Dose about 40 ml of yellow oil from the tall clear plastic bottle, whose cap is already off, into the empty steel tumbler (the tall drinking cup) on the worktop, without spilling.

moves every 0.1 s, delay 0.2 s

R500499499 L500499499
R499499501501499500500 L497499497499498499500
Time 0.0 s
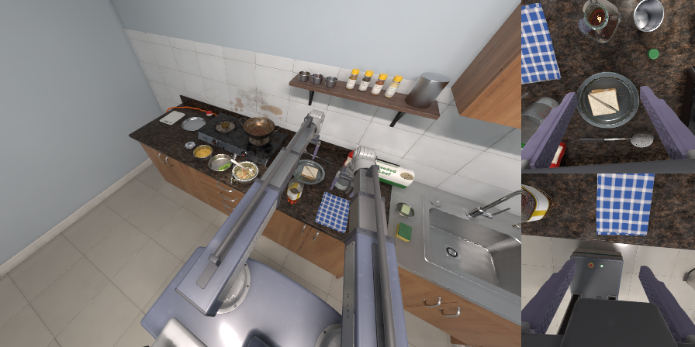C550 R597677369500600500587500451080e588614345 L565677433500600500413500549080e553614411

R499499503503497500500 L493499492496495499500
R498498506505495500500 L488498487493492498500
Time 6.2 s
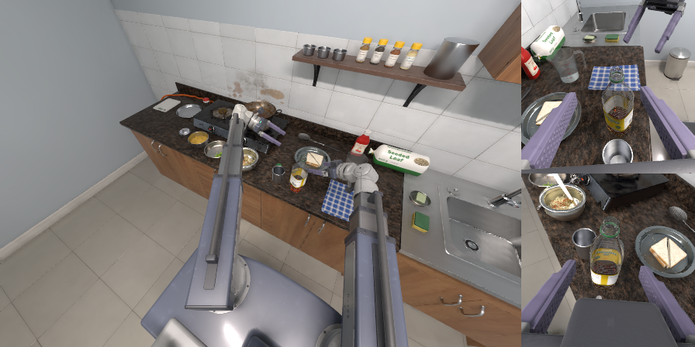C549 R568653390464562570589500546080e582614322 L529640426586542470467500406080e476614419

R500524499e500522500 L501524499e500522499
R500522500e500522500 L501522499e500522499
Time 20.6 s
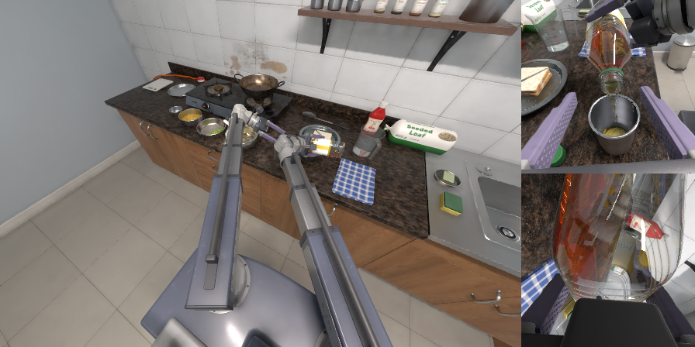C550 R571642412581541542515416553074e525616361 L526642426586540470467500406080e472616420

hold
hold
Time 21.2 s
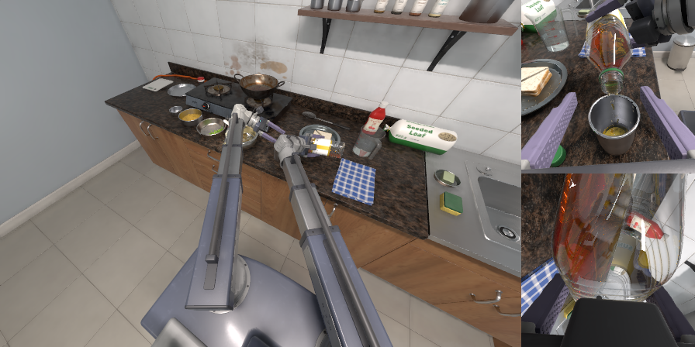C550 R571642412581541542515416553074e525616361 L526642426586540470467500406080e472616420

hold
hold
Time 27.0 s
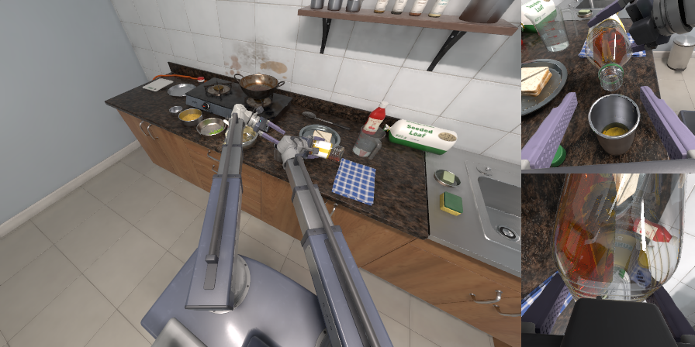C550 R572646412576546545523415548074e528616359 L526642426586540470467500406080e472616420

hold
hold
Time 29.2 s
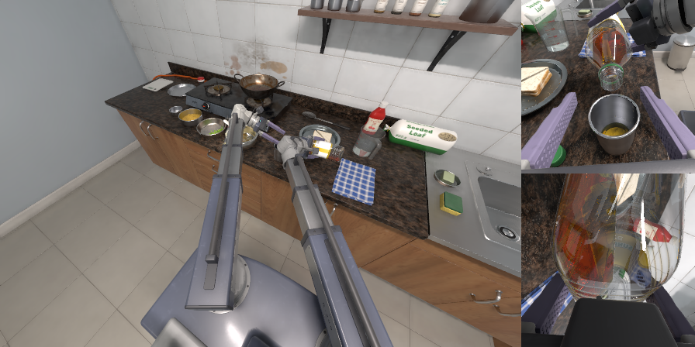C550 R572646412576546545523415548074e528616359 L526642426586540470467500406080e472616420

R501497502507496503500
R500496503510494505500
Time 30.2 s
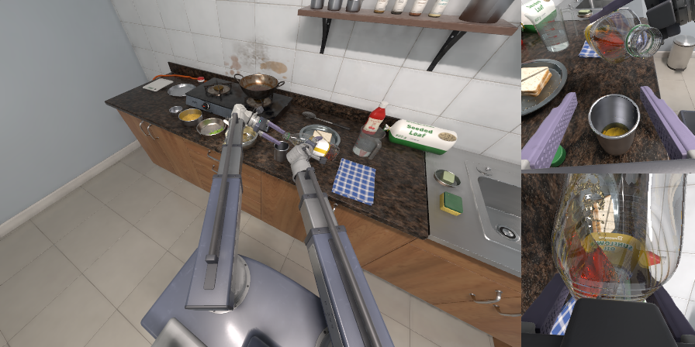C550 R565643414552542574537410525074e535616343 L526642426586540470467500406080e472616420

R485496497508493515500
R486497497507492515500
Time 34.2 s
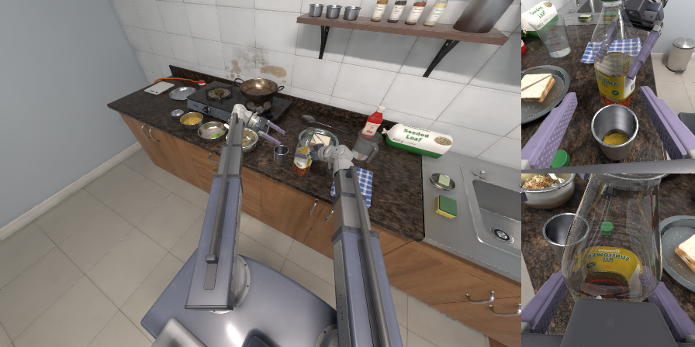C550 R561647413464560571589500545080e579610343 L535635424587540470467500406080e481610418

R500473499e501478499 L500473500e499478500
R500474499e501478500 L500474499e499478499
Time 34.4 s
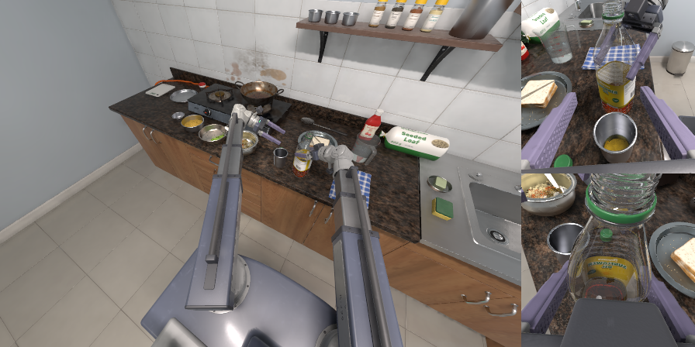C550 R554648416462559572589500546080e573611346 L528635427587538470468500405080e474611420

R501474499e501478500 L500474499e500478499
R501472499e501478499 L501473499e499478499
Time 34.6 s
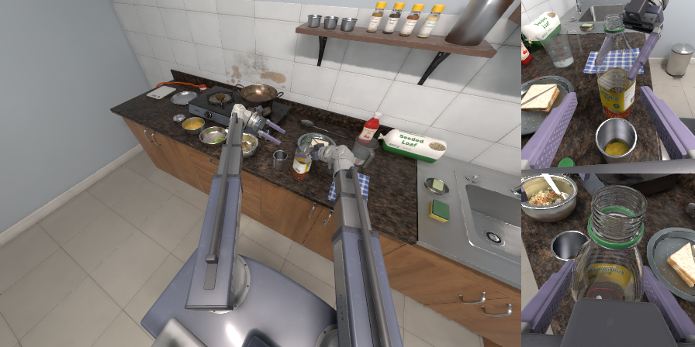C551 R556652412464559572589500545080e574615342 L530639424587538469466500406080e475615418

R500472499e501477499 L501472499e500477499
R500473499e501478500 L501473499e499478499
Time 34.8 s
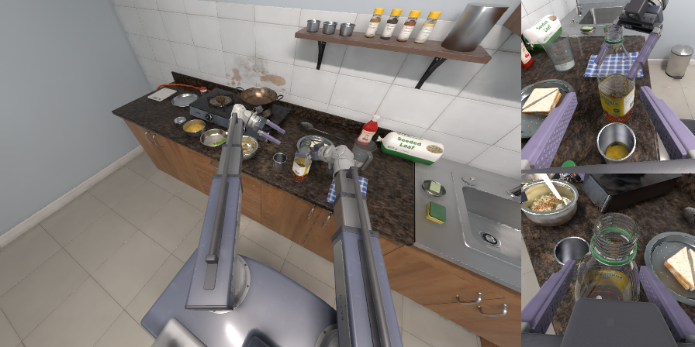C550 R551646413464559572590500544080e568609343 L525634425587539468466500406080e471609419

R500474499e501478500 L500474499e499478499
R501474500e501478501 L500475499e499478499
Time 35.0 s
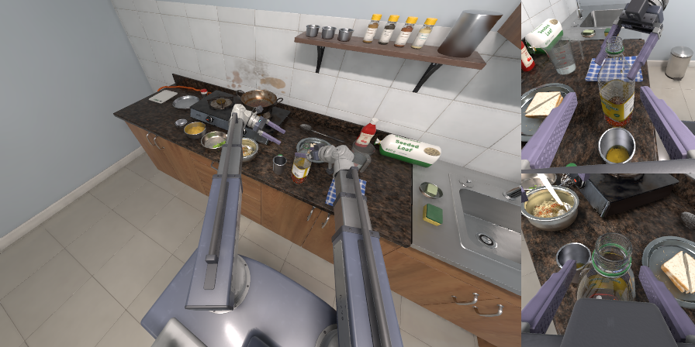C550 R554650415463559572589500546080e572614345 L528638426587538470467500406080e473614420

R500473500e501478500 L500473499e499478499
R500474499e501478500 L501474499e500478499
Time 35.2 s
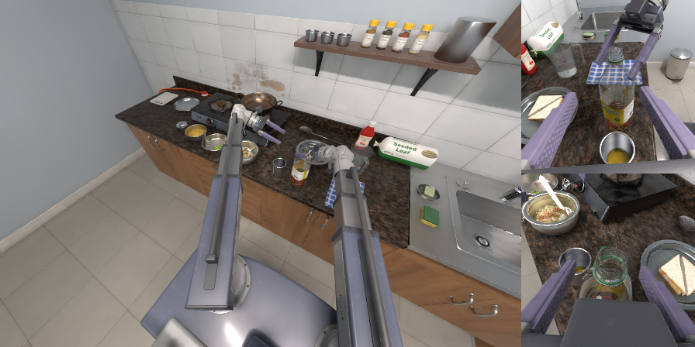C550 R557651416464559572589500545080e574614346 L530638428587538469466500406080e476614422

R500474499e501477500 L501474499e500477499
R501473499e501478500 L501473499e499478500
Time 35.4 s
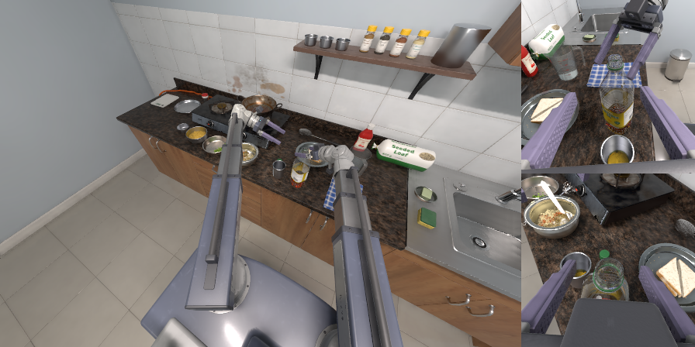C551 R554652412463559572589500545080e572616342 L528640423587538469467500406080e474616417

R501473499e501478500 L500473499e499478500
R500474499e501478500 L500474499e499478500
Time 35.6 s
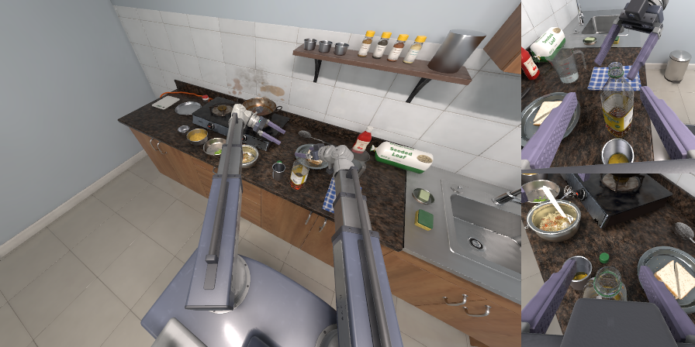C550 R558651416463559572589500546080e577614347 L532639428587539470467500406080e478614421

R500475499e500478501 L500475499e500478499
R500477499e500478501 L501477499e500478499
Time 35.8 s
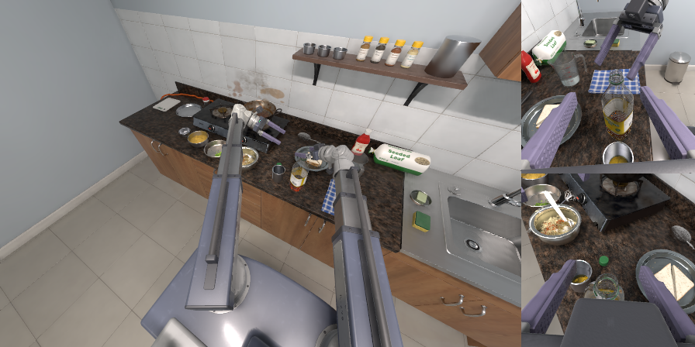C550 R555651417463559572589500546080e573614347 L529638428587538470467500406080e475614422

R500480499e500479502 L501480499e501479499
R500486499e500485502 L501485499e500485499
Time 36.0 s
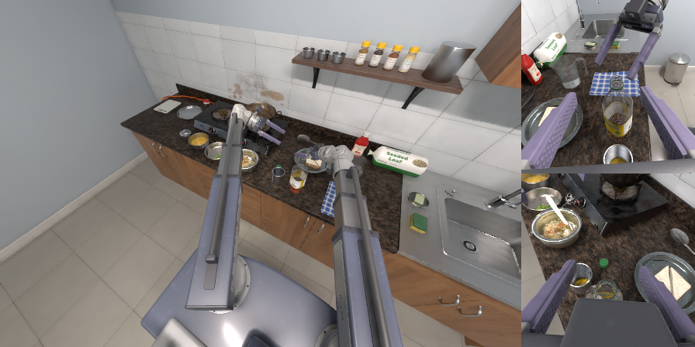C550 R550648410463559572589500545080e568611340 L524635421587539469467500406080e470611415

R501492499e501493501 L500492499e500493500
hold
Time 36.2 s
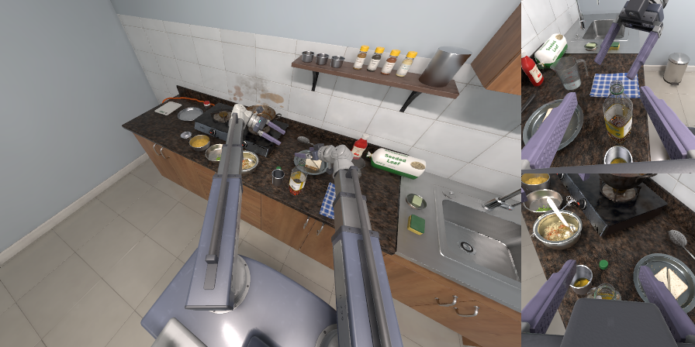C550 R554650413464560572589500545080e571612344 L528638425586540469466500406080e474612419

hold
hold
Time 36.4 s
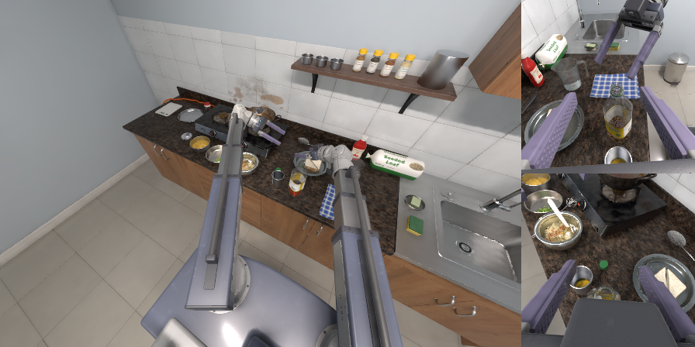C550 R553651414464560571589500545080e571613345 L527639425586540470467500406080e473613419

L501498499
hold
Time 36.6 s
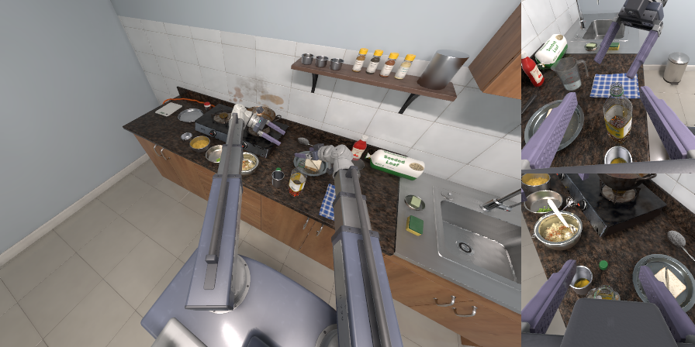C550 R553651414464560571589500545080e571613344 L527639425586540470467500406080e473613419

hold
hold
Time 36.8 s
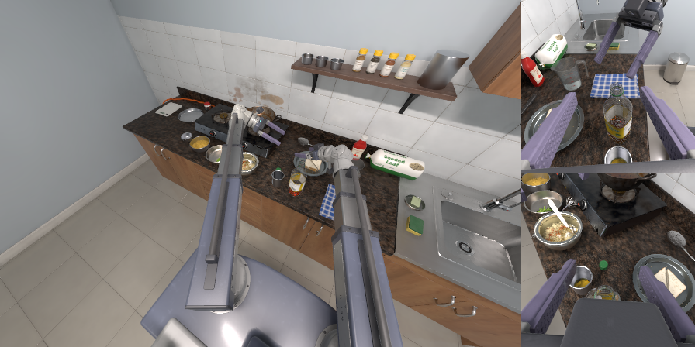C550 R553651414464560571589500545080e571613344 L527639425586540470467500406080e473613419

hold
hold
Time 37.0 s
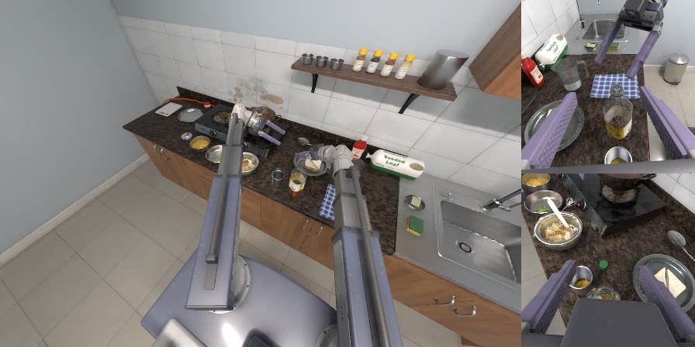C550 R553651414464560571589500545080e571613344 L527639425586540470467500406080e473613419

hold
hold
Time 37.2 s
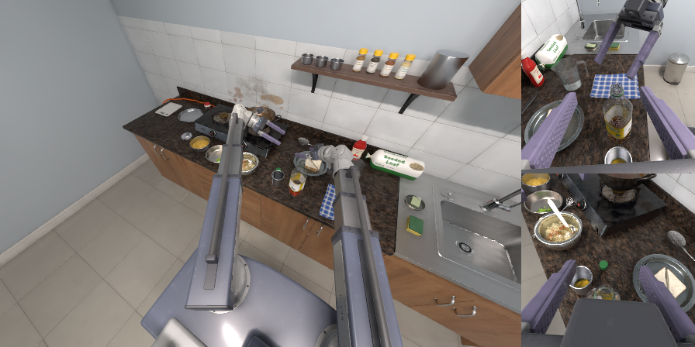C550 R553651414464560571589500545080e571613344 L527639425586540470467500406080e473613419

hold
hold
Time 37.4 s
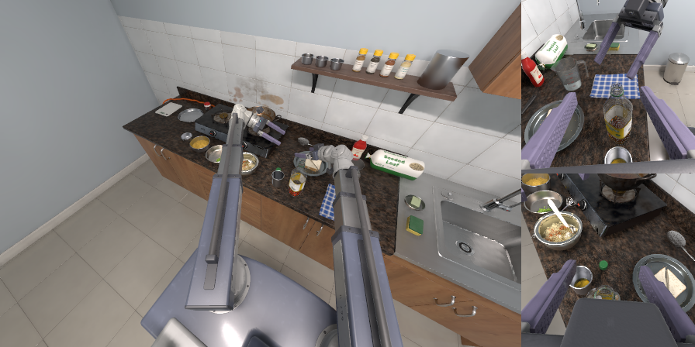C550 R553651414464560571589500545080e571613344 L527639425586540469467500406080e473613419

hold
hold
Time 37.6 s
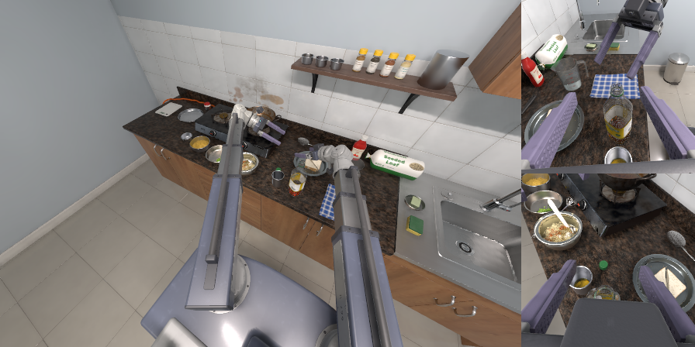C550 R553651414464560571589500545080e571613344 L527639425586540469467500406080e473613419

hold
hold
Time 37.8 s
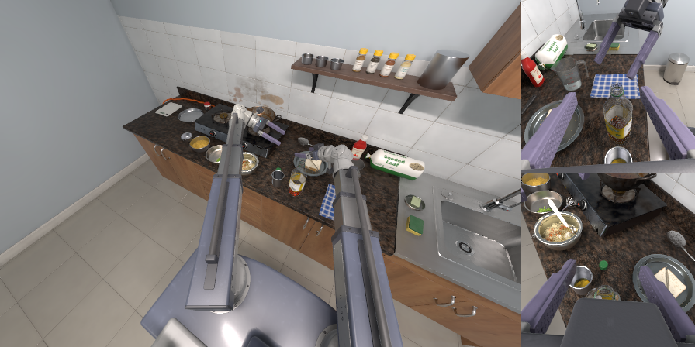C550 R553651414464560571589500545080e571613344 L527639425586540469467500406080e473613419

hold
hold
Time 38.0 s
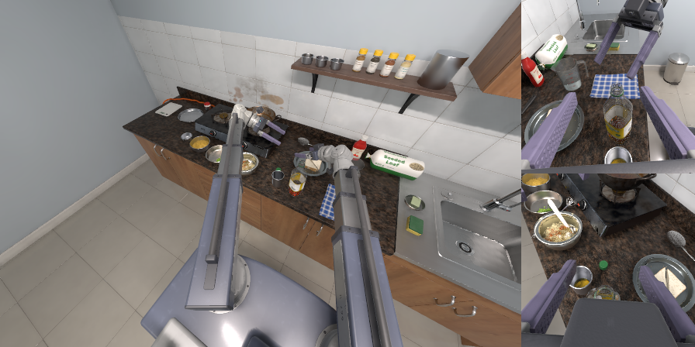C550 R553651414464560571589500545080e571613344 L527639425586540469467500406080e473613419

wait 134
R500499499
done
